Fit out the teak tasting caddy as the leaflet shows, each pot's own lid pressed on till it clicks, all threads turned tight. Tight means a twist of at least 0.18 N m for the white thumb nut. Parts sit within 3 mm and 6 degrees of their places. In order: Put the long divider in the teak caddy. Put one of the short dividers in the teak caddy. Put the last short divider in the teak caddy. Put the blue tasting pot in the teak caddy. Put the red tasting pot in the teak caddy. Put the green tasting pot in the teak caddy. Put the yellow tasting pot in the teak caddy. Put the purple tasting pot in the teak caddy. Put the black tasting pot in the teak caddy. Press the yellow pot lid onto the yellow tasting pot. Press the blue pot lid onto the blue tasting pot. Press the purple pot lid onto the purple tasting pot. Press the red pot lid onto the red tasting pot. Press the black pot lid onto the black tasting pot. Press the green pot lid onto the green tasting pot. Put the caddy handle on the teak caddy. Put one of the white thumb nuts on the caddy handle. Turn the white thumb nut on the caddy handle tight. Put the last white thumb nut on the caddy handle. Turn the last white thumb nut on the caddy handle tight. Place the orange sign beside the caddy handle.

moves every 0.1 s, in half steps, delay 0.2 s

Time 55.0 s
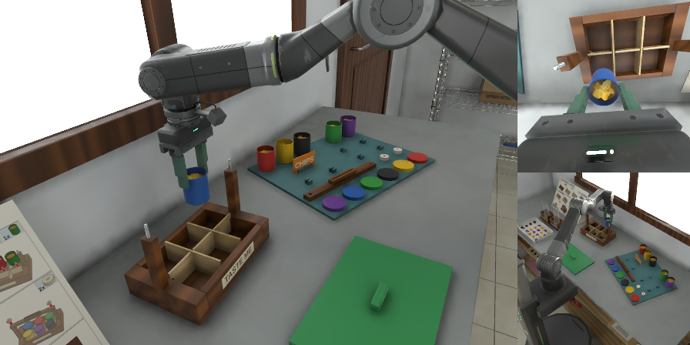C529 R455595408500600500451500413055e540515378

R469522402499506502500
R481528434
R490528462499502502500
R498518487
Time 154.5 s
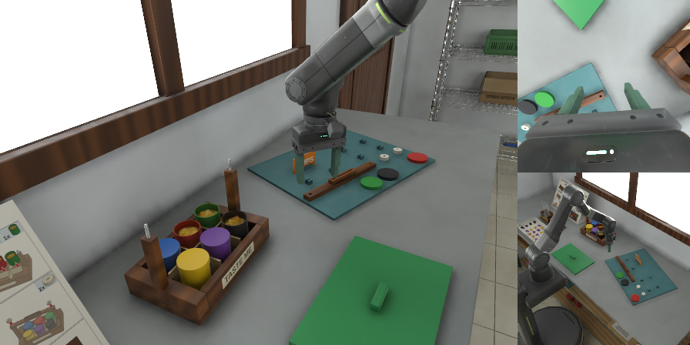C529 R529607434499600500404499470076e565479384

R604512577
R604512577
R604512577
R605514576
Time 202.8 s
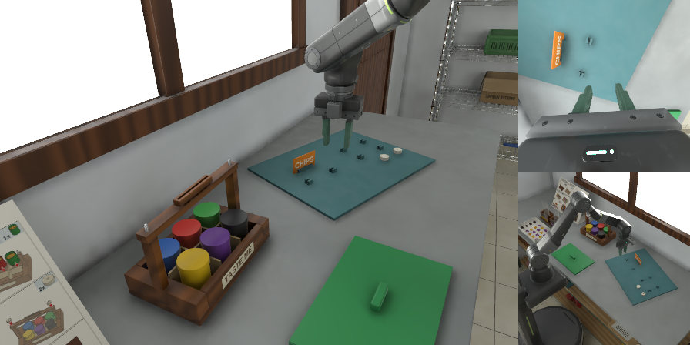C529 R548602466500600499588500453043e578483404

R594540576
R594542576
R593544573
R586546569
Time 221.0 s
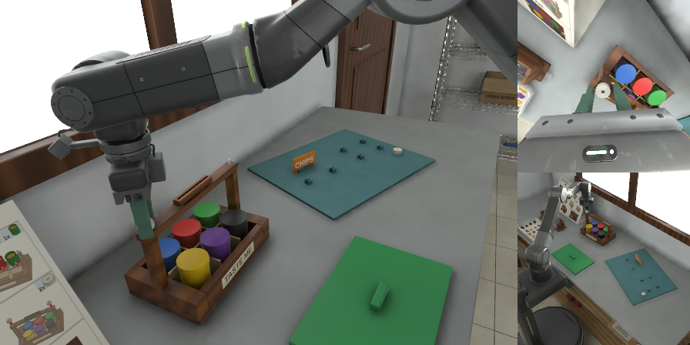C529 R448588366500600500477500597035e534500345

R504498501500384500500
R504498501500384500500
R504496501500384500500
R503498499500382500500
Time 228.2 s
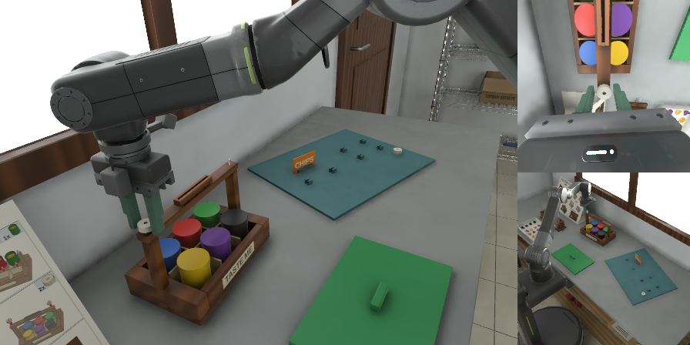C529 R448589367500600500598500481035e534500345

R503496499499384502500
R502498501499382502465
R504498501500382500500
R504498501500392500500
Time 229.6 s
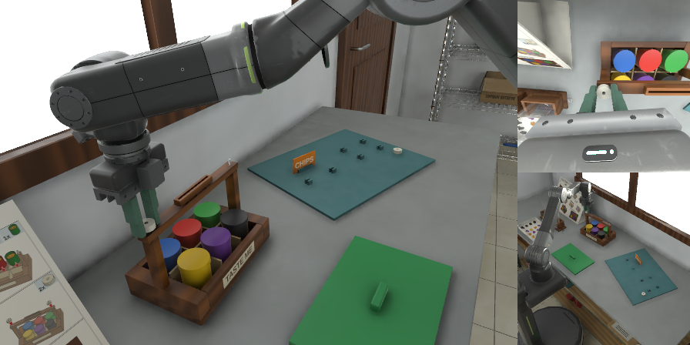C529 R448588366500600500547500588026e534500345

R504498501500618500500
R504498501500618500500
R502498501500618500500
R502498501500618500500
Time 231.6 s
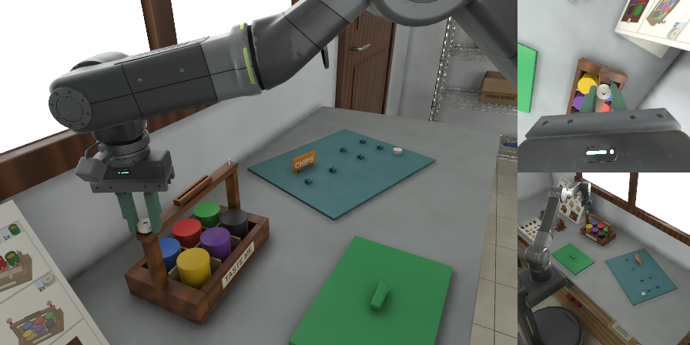C529 R448589366500600499401500516026e534500345

R506498506501618498500
R507498505501602498500
R507498505500520500500
R504498501500432500500
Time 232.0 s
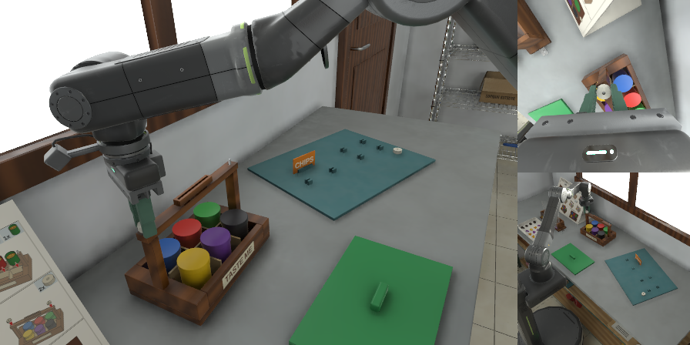C529 R448589366500600499458500591028e534500345

R503498499500390500500
R503498499500384500500
R502498501500384500500
R502498501500382500500
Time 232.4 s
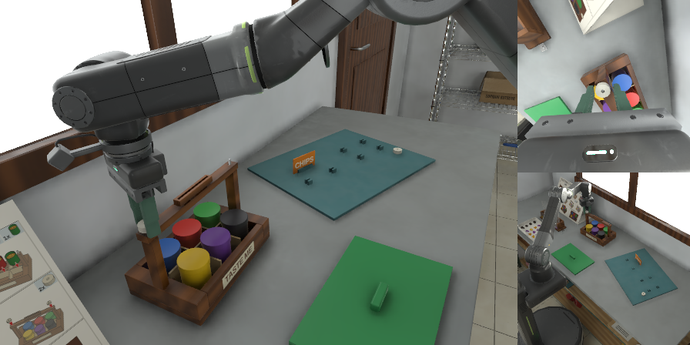C529 R448589367500600499421501562036e534500345

R502498501500382500500
R504498501500382500500
R504498501500382500500
R502498501500384500500
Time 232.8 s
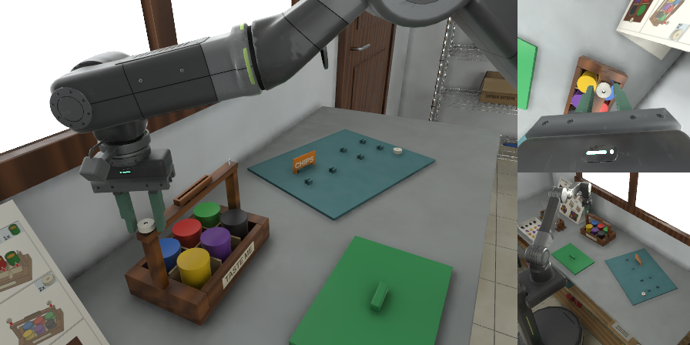C529 R448589366501600500402501479036e533501345

R503498499500384500500
R504498499500382500500
R504498501500382500500
R502498501500384500500
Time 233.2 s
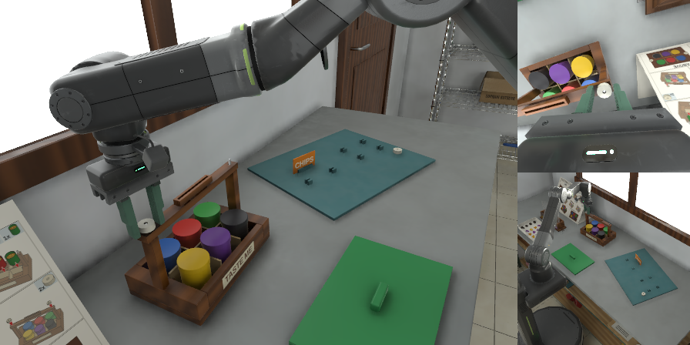C529 R448589366501600500454501411036e534500345

R502498501500384500500
R502498501500382500500
R504498501500382500500
R504498501500382500500
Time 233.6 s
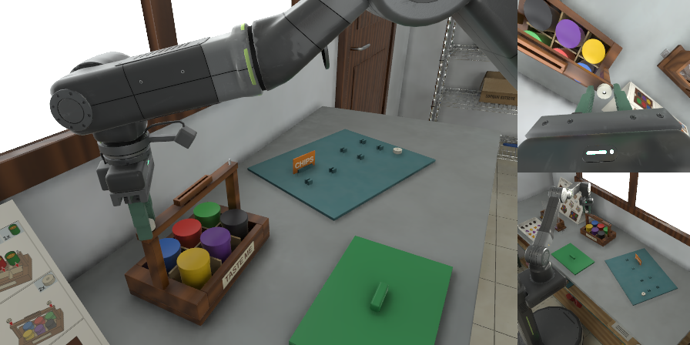C529 R448589366500600501528501404036e534500345

R504496501500384500500
R502496501500384500500
R502498501500382500500
R503498499500382500500
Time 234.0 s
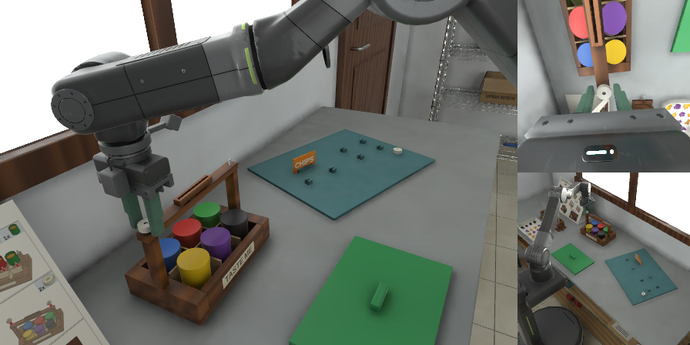C529 R448589367500600501592500460036e534500345

R504498499500384500500
R504498501500384500484
R502498501500382500500
R502498501500390500500
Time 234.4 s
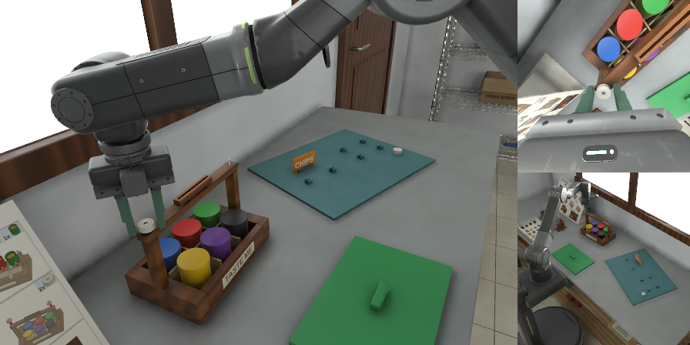C529 R448589366500600500584500554036e534500345

R503498499500432500500
R504498501500476500500
hold
R504498501500500500500
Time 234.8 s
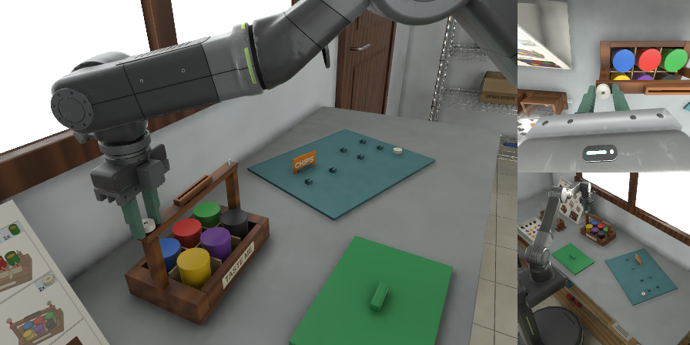C529 R448589366500600500535500593026e534500345

R504498501500500500493
hold
R504498501500500500504
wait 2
R503498503500546500500
R503498503500592500500
R503498503500610500500
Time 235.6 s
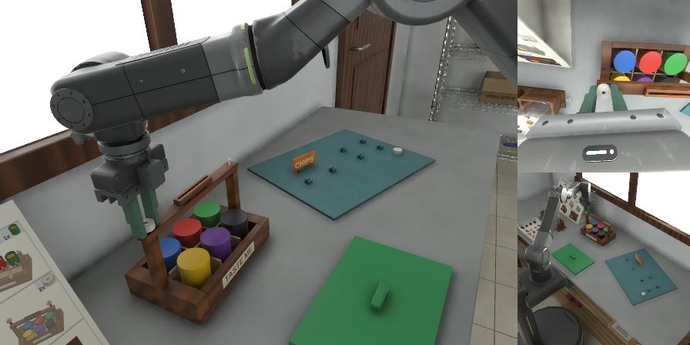C529 R448589366500600500535500594026e534500345

R504498501500610500500
R504498501500610500500
R504498501500606500500
R503498503500580500500
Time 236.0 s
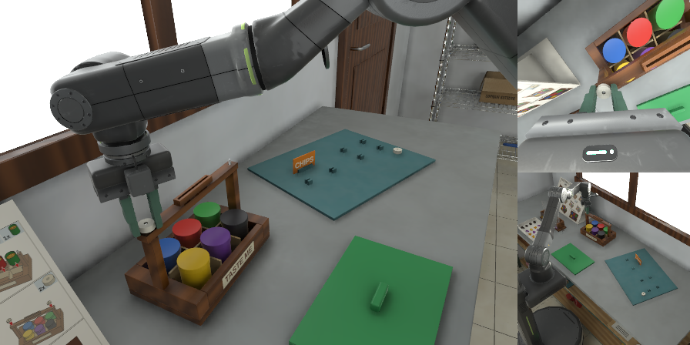C529 R448589366500600500593500537026e534500345

R503498503500552500500
R503498503500540500500
R503498503500538500500
R503498503502536501500
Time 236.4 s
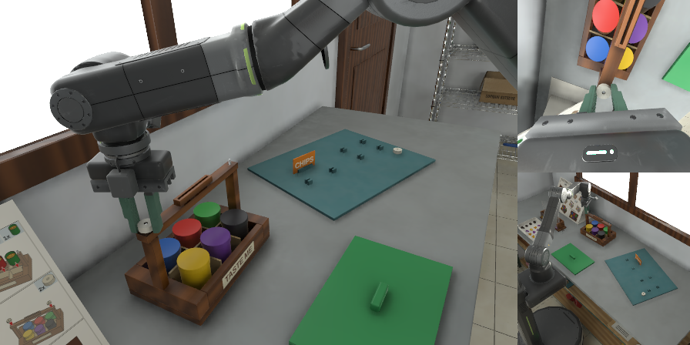C529 R448589366500600500599500488026e534500345

R503498503502536501500
R503498503500536500500
R503498503500536500500
R503498503500536500500
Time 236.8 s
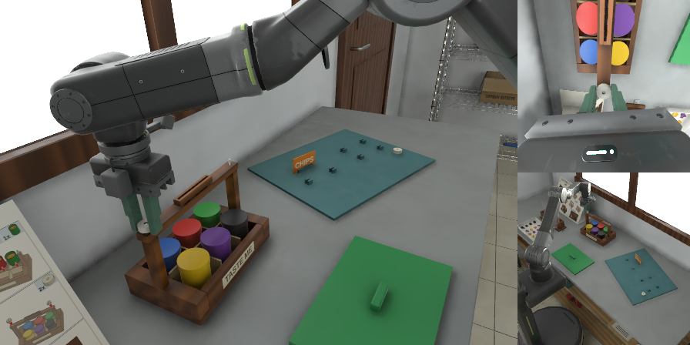C529 R448589366500600500592500461026e534500345

R503498503500536500500
R503498503502536501500
R503498503502540501500
R503498503500566500500
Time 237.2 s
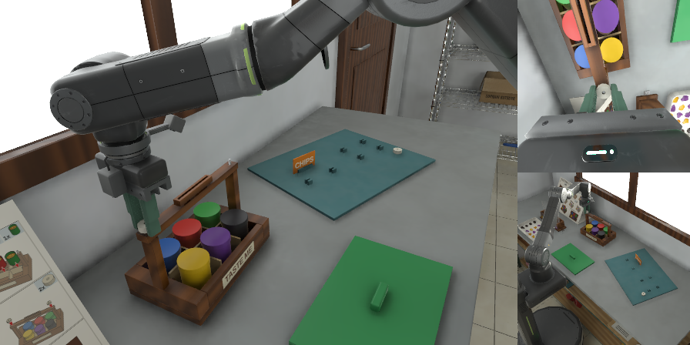C529 R448589366500600500576500435026e534500345

R503498503500588500500
R503498503500576500500
R503498503500552500500
R503498503502540501500
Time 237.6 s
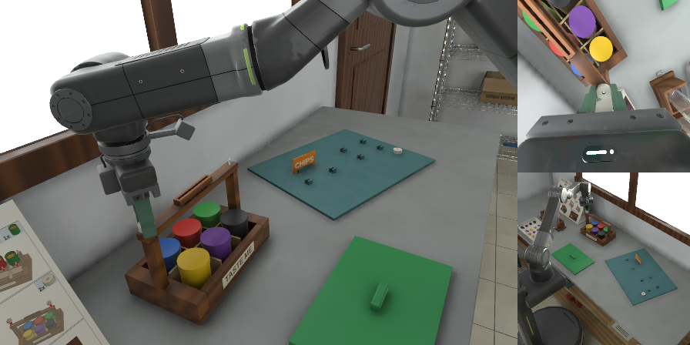C529 R448589366500600500541500409026e533500345

R503498503502536501500
R503498503500536500500
R503498503500542500500
R503498503500566500500
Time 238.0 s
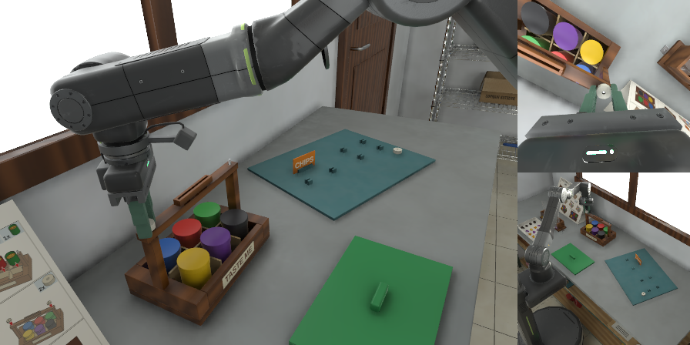C529 R448589366500600500505500400026e534500345

R503498503500592500500
R503498503500606500500
R503498503502610501500
R503498503502610501500
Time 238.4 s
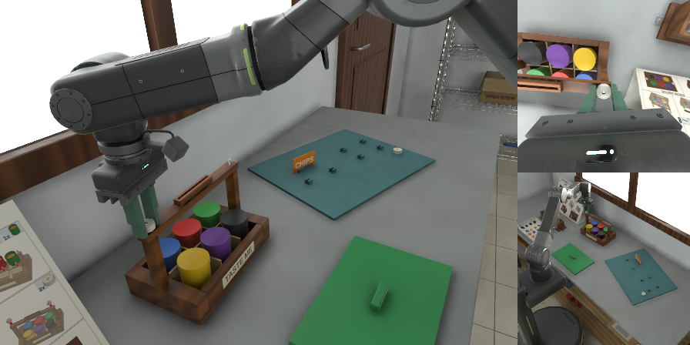C529 R448589366500600500452500412026e533500345

R503498503500610500500
R503498503500610500500
R503498503500610500504
R504498501500612500500
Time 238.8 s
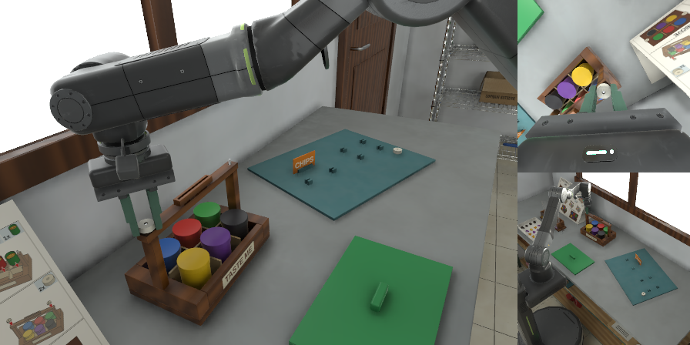C529 R448589366500600500403500475025e533501345

R503498499500468500500
R503498499500420500490
R503498499
R503498499500492500494
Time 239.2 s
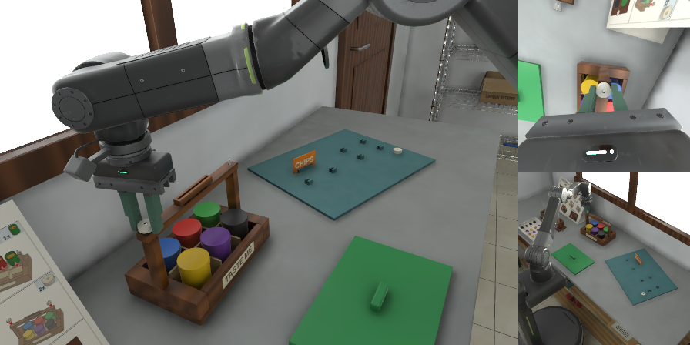C529 R448589366500600500400500501026e534500345

hold
R503498499500508500500
R503498499500530500500
R502498501500548500500
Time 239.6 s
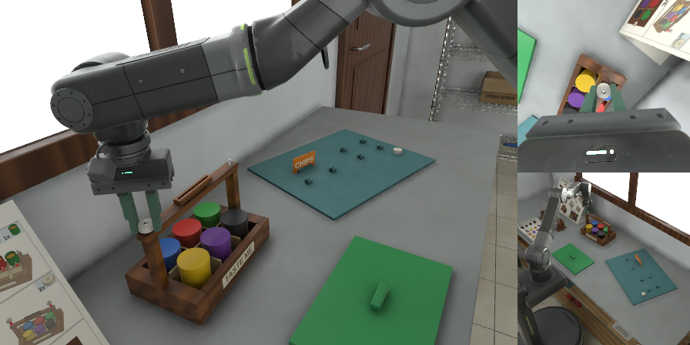C529 R448589366500600500400500491024e533501345

R502498501500550500500
R502498501500540500500
R502498501499524502500
hold
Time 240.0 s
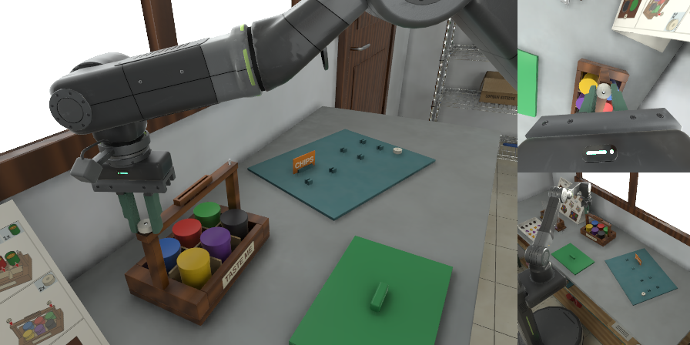C529 R448589366501600500402501520026e533501345

hold
R504498501502502501510
hold
R504498501500500500500
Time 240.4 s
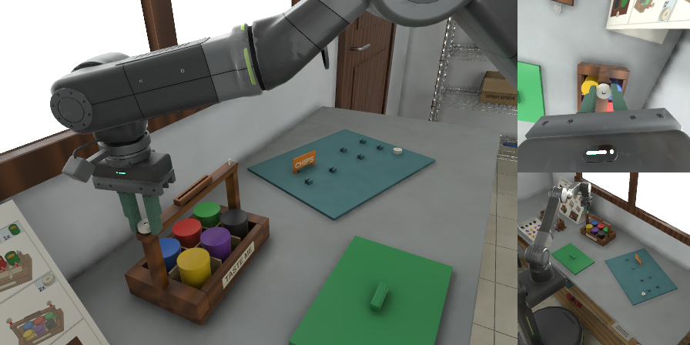C529 R448589366500600500404500527026e534500345

hold
hold
hold
hold
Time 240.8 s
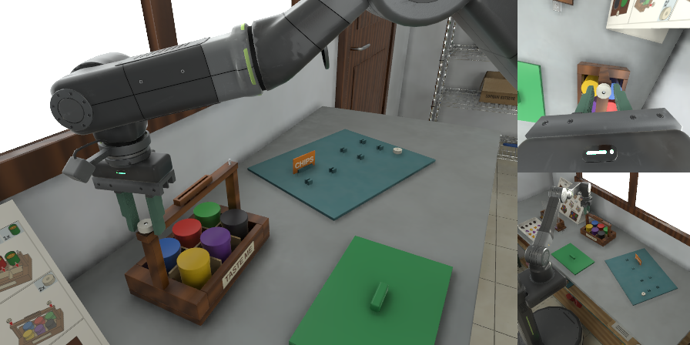C529 R448589366500600500404500527036e534500345

hold
R504476501
R509458505
R526456522
R548468543500496500507
R571480568500492500500
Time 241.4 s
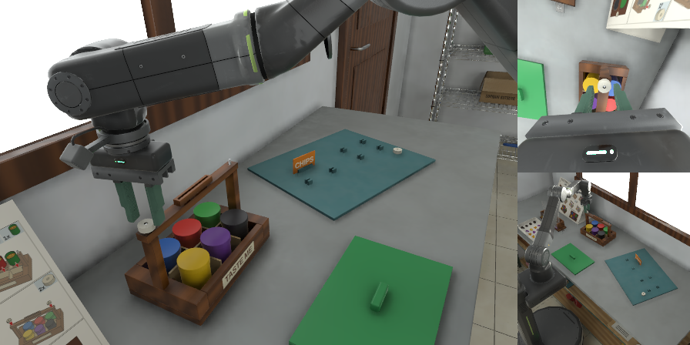C529 R450583368500600500404500527036e536496346

R589492583500490500500
R599500591500490500500
R601506591500490500500
R601512591500492500500
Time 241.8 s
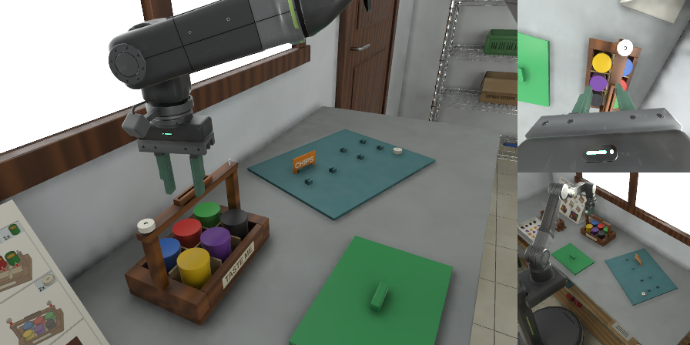C529 R468581385500600500402500520043e547484354

R601514591500492500500
R601516591500492500500
R601518591501492498500
R599520591501490498500
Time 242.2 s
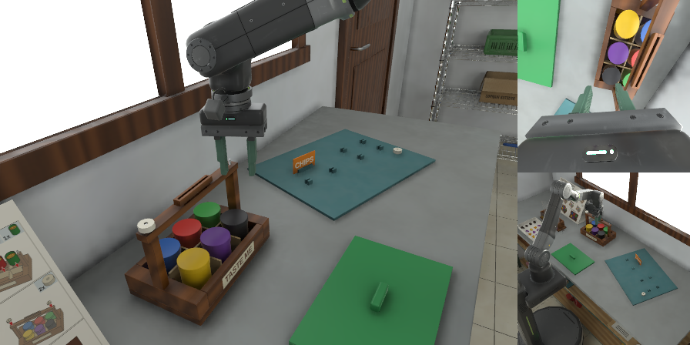C529 R489584405499600499401499514043e557476364

R599522591500490500500
R600522589502492501500
R600524589503492499500
R598524588501492498500
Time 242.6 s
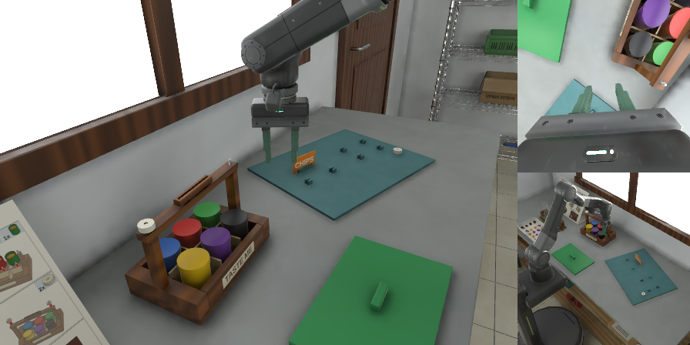C529 R508588422499600499400499508043e563474372

R597526590500492500500
R597526590500492500500
R600526589501492498500
R598528588503492499500
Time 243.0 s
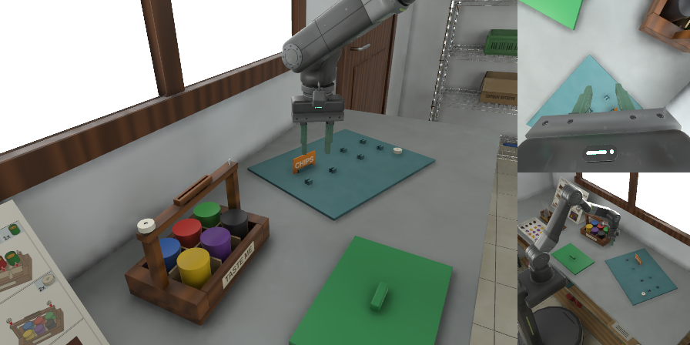C529 R532595444500600499400500501043e572475387

R596528587502492501500
R596530587500492500500
R598530588501492498500
R596532587503492499500
